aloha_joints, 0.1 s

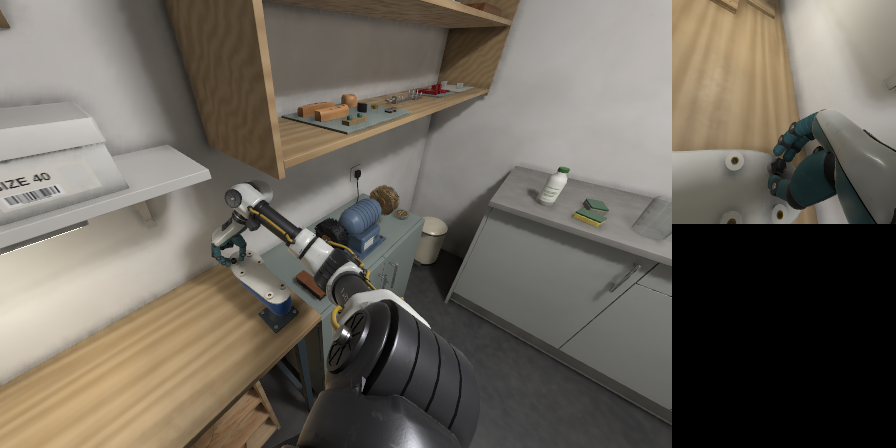R joints 31 46 86 69 -90 -40, 506 -437 1024, -1 0 -100, 74 68 -1, 23, tips 15 28 124, 24 65 126, 7 66 125, -10 40 66, -22 39 60. Torso joints 417. Base. Camera 28 -87 1535, 31 -74 -60, -92 -39 0
[0.537, 0.800, 1.493, 1.213, -1.573, -0.697, 0.24, 0.015, 0.028, 0.124, 0.024, 0.065, 0.126, 0.007, 0.066, 0.125, -0.010, 0.040, 0.066, -0.022, 0.039, 0.060, 0.417, 0.000, 0.000, 0.000]

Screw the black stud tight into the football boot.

[0.755, 0.703, 1.214, 1.214, -1.848, -1.162, 0.24, 0.015, 0.028, 0.124, 0.024, 0.065, 0.125, 0.007, 0.066, 0.126, -0.010, 0.040, 0.066, -0.022, 0.039, 0.060, 0.417, 0.000, 0.000, 0.000]
